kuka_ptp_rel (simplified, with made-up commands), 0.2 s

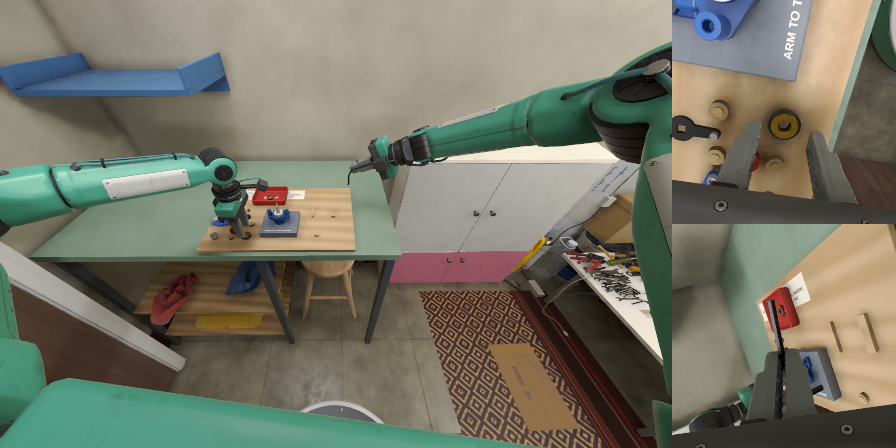R joints 116 11 -146 71 -141 -38 -15, 761 20 178, 21 84 -50, -11 -48 -87, 4. L joints 100 57 -109 102 93 -79 -40, 582 343 56, 0 0 -100, -99 -12 0, 39. Torso joints 583. Camera 138 11 538, 71 8 -70, 11 -99 0

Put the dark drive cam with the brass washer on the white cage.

R: PTP_REL {A1 0.44, A2 -0.06, A3 -0.12, A4 0.01, A5 -0.03, A6 -0.21, A7 0.40}
R: GRIP(0.0)
L: PTP_REL {A1 1.66, A2 -0.20, A3 -1.56, A4 0.04, A5 0.88, A6 0.34, A7 -0.09}
SET_torso({t1 -4.5})
